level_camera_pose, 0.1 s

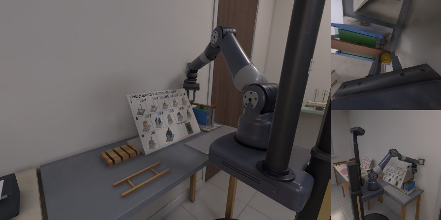R 185 213 1106, 0 100 -1, -95 1 31, 29. Base. Camera 385, 0 25 97, 100 0 0
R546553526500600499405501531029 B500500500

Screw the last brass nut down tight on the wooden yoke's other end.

R546553527500600500413500550023
